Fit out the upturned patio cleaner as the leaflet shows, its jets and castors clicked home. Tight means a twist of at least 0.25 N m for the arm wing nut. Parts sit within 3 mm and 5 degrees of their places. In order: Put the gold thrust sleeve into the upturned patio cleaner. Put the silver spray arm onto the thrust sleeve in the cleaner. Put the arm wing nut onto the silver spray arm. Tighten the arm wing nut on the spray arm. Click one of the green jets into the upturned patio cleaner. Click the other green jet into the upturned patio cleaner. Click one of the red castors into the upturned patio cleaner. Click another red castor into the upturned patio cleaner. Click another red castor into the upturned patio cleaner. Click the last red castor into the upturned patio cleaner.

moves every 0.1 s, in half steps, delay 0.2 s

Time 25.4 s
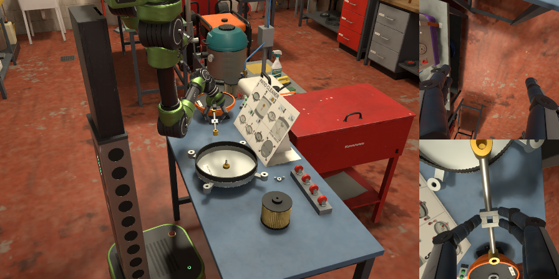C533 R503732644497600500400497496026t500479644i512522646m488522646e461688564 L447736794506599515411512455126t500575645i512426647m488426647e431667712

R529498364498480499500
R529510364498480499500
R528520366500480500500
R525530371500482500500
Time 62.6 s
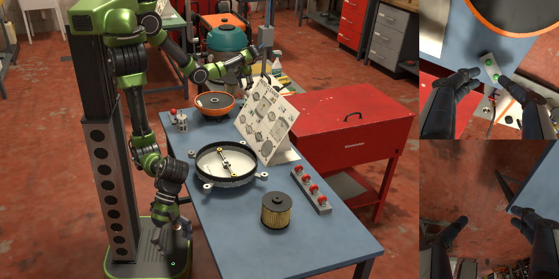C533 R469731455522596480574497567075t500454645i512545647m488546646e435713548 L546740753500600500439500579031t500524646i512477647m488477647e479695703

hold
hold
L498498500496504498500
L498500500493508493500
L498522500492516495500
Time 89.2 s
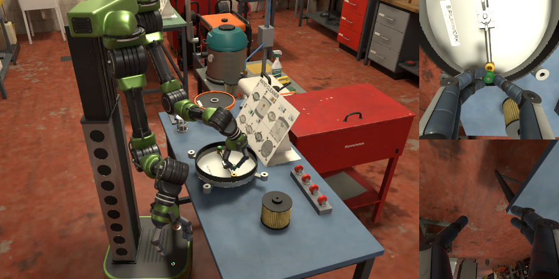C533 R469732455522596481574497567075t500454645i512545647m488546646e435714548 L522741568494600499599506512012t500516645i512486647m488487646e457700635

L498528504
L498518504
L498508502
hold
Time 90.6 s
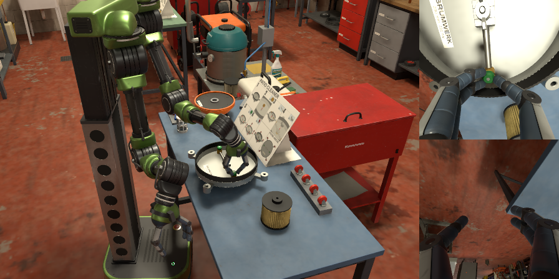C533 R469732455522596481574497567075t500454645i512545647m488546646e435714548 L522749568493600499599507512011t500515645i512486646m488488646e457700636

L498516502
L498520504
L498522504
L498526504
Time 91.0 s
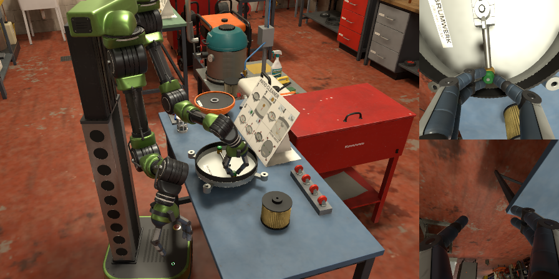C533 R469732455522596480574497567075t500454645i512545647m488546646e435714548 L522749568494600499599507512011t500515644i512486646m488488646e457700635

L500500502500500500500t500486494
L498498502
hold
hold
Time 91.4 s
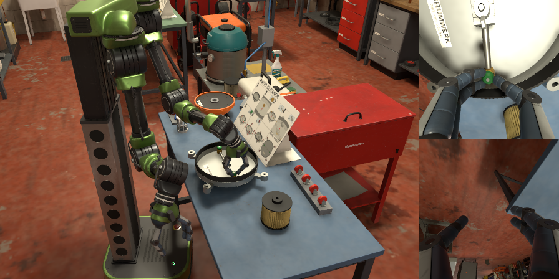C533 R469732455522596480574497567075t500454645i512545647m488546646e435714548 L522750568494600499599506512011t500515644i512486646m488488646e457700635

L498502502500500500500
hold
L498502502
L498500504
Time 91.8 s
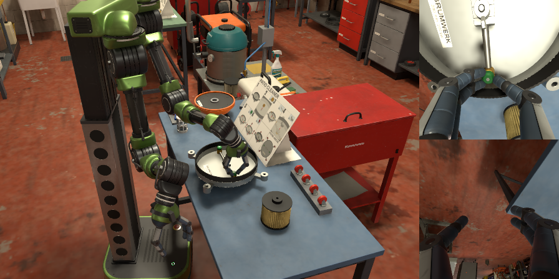C533 R469732455522596480574497567075t500454645i512545647m488546646e435714548 L522749568493600499599507512011t500515644i512486646m488487646e457700636

L498498504
L498496504
L498494504
hold
hold
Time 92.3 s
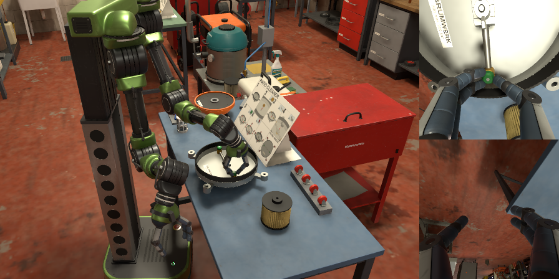C533 R469732455522596481574497567075t500454645i512545647m488546646e435714548 L522749568493600499599507512011t500515644i512486646m488487646e457700636

R511492513502498502500t500502500i500498500m500498500 L498496502t500487495i500512496m500511496
R526488522504496504500t500510500i500490500m500489500 L498498502t500494498i500506498m500505498
R549488536507492509500t500512500i500488500m500488500 Lt500501500i500499500m500499500
R568494548509490511500t500512500i500488500m500488500 L498492504t500502500i500498500m500498500
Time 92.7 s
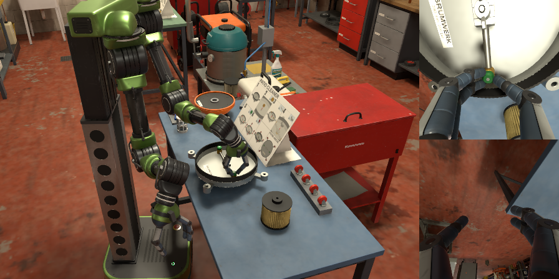C533 R470732455521596481574497567073t500454645i512545647m488545646e435714548 L522749568493600499599507512012t500515644i512486646m488487646e457700636

R585502560513488515500t500511500i500489500m500489500 L496474504t500503500i500497500m500497500
R594510568515486517500t500507499i500495499m500495500 L493452507500500502500t500503500i500496500m500496500
R598516571515486517500t500502500i500497500 L482430521t500510500i500490500m500488500
R596520571513486517500t500505499i500496499m500496499 L466412539t500518501i500482500m500481500
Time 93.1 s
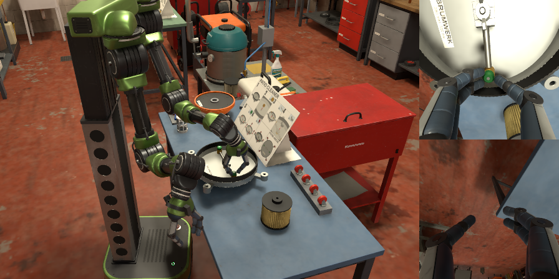C533 R481731463516598487570498571045t500469645i512531647m488531646e439713547 L522747568493600499599507512017t500518644i512483647m488485646e457700636

R589522566513486517500t500514497i500489498m500489498 L448400562500500500500t500525501i500476500m500475500
R579522559511488515500t500503500i500498500m500497500 L441396581498500498500t500520501i500479500m500479500
R568522550509490513500t500510498i500492499m500492499 L464416609494492495500
R557522541507492509500t500493502i500504501m500504501 L498444636491480493500
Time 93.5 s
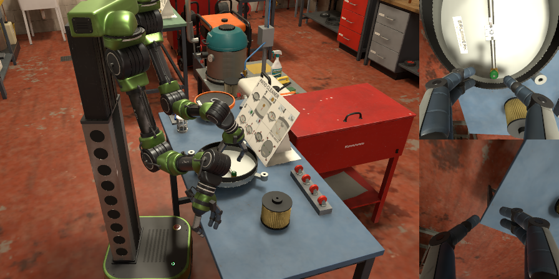C533 R496735474506600495565500576029t500478644i512524645m488524645e446712547 L517734574493600499599507513057t500538646i512464647m488464647e455702638

R541522532505494506500 L537470652491470491500
R528520523504496504500i500505501 L559482658493466491500
R515514513 L569488658495462494500
L569490659497462494500
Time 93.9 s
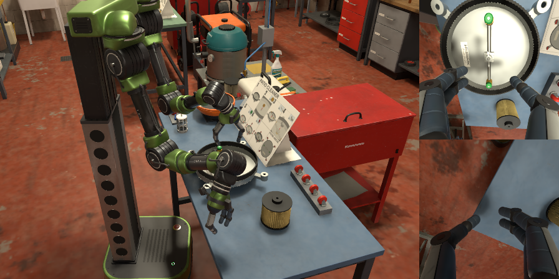C533 R505738480501600499562500579034t500474645i512525646m488526646e452710546 L517725594498600493597504522074t500546646i512455647m488455646e451708649

L564490660498460496500
L560490662498460496500
L554492663498458496500
L548492667500458496500
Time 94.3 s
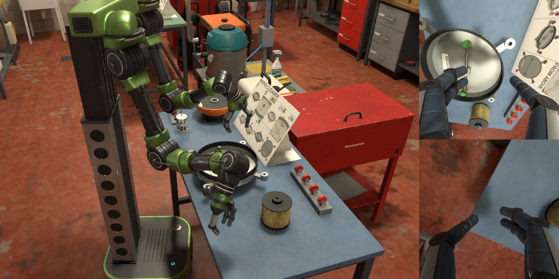C533 R507740481500600500561500579038t500472645i512527646m488527646e452710546 L529723619502600490591502542074t500546646i512455647m488455646e451711659

L538494668500458496500
L530494669500458496500
L521494670500458496500
L513494672502458496500
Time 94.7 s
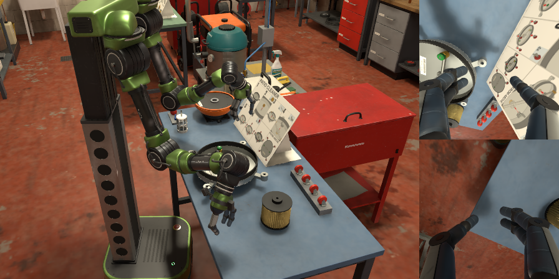C533 R506740481500600500561500579038t500472645i512527646m488527646e452710546 L537722645506599490579501562074t500546646i512455647m488455646e452712667

L503494673502458496500
L495494672502456498500
L485494671502456498500
L477496671502456498500
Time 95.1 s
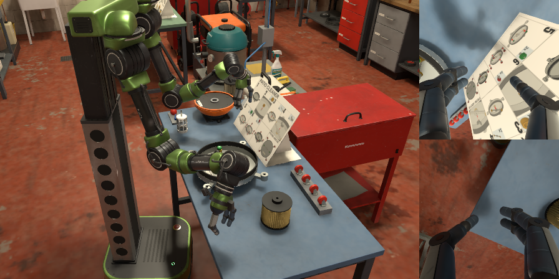C533 R506740481500600500561500579038t500472645i512527646m488527646e452710546 L539721672510599492562500578074t500546646i512455647m488455646e451713673

L467496670502456498500
L459496667502456498500
L450496664502456498500
L440496661502456498500
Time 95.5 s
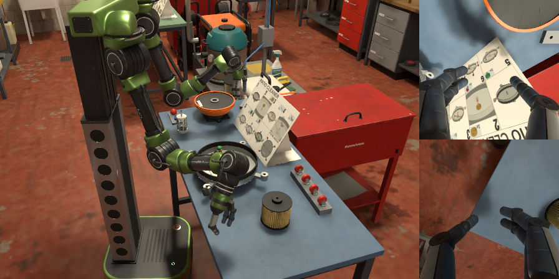C533 R506740481500600500561500579038t500472645i512527646m488527646e452710546 L536720699513599495542500591074t500546646i512455647m488455646e450713680

L430496659502456498500
L420496654502456500500
L413498649502456500500
L405498642502456500500
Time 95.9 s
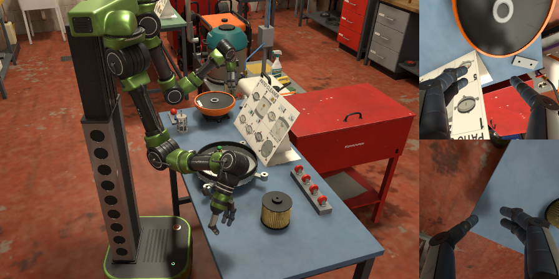C533 R506740481500600500561500579038t500472645i512527646m488527646e452710546 L527720725515599498519499598074t500546646i512455647m488455646e449713685

L396498638502456500500
L390496631502456500500
L385496621502458500500
L386498609502460500500
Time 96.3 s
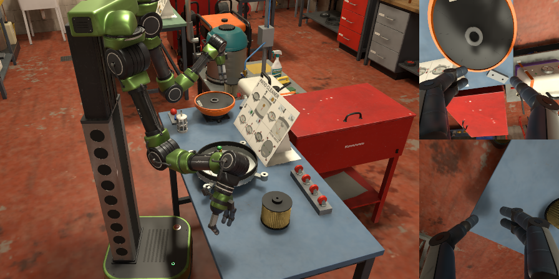C533 R506740481500600500561500579038t500472645i512527646m488527646e452710546 L513720748515599502494499600074t500546646i512455647m488455646e446714690

L391498595502464500500
L399498580502466500500
L410498564502472502500
L423498552502476502500
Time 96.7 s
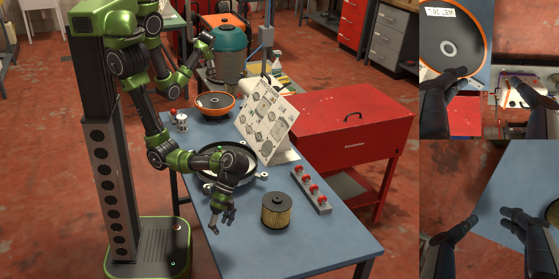C533 R506740481500600500561500579038t500472645i512527646m488527646e452710546 L495719765514599505473499596074t500546646i512455647m488455646e442714695

L438498539502482502500
L453498528502486500500
L471500516
L483500507
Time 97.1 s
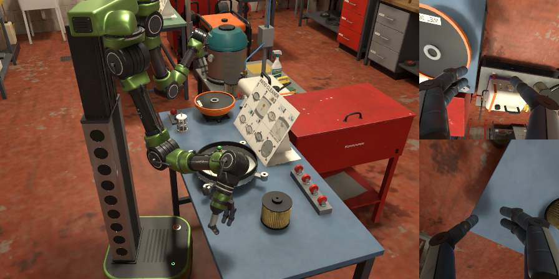C533 R506740481500600500561500579038t500472645i512527646m488527646e452710546 L483719773513599507461498592074t500546646i512455647m488455646e440714697

L492500501500498500500
hold
L498498500
hold
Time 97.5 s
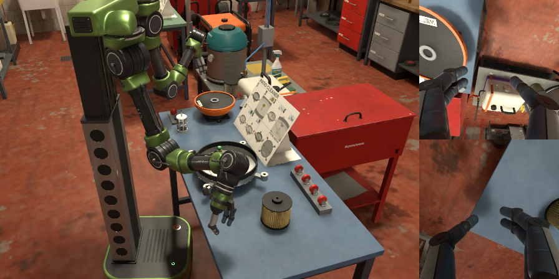C533 R506740481500600500561500579038t500472645i512527646m488527646e452710546 L481719775513599508458498591074t500546646i512455647m488455646e439714697

R498494500 L498494500
R498480500e502482500 L498482500e502482500
R498462500e502464498 L498462500e502464502
R498446500e502448498 L498446502e502448502
R498440500e502442498 L498440500e502442502
R498442500e500442500 L498444500e500442500
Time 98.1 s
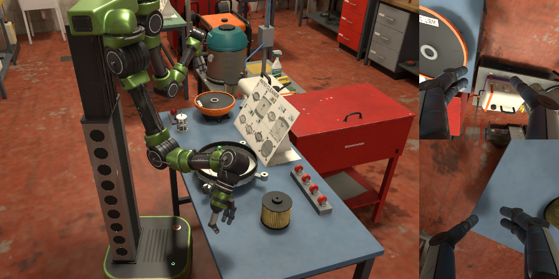C533 R507737481500600500561500579038t500472645i512527646m488527646e453708546 L481717775513599508458498591074t500546646i512455647m488455646e439712697

R498456500e500450500 L498456500e498452498
hold
hold
hold
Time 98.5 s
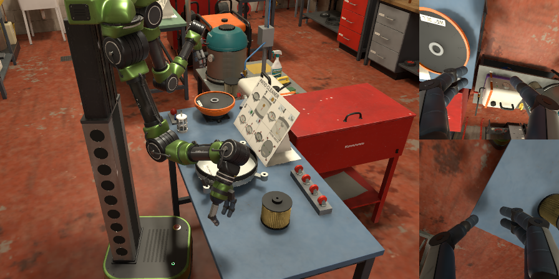C533 R507728481500600499561500579038t500472645i512527646m488527646e453699546 L481708775513599508458498591074t500546646i512455647m488455646e439703698

hold
B500499501
B499493507
B498484517
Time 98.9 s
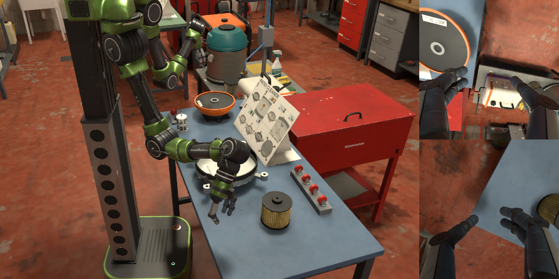C533 R507728481500600500561500579038t500472645i512527646m488527646e453697546 L481707775513599508458498591074t500546646i512455647m488455646e439701697

B497474528
B496465537
B495457546
B494449554
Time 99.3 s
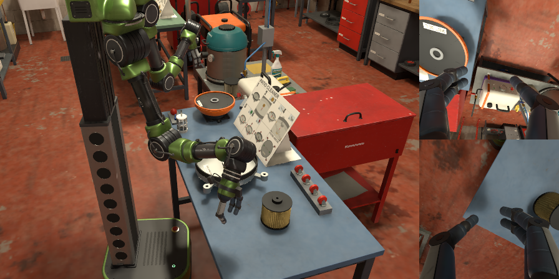C533 R514727480500600499556501583038t500472645i512527646m488527646e455698543 L471707773512599508453498588074t500546646i512455647m488455646e435701693

B494443560
B494438566
B495434570
B494432573
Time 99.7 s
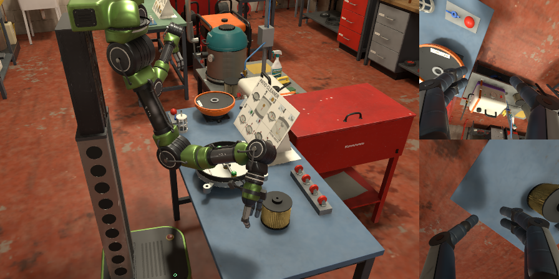C533 R533727477500600500542500591038t500472645i512527646m488527646e465697530 L444707758511599511439498580074t500546646i512455647m488455646e423701676

B494431574
B494431573
B495432571
B495436568
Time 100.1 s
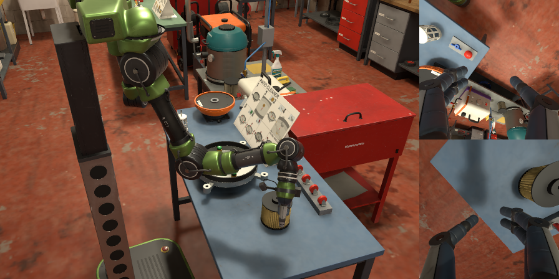C533 R560727479500600500522500597038t500472645i512527646m488527646e482697517 L414707735508599513424498565074t500546646i512455647m488455646e410701650

B495441563
B494447557
B495454550
R495496503 B496462541
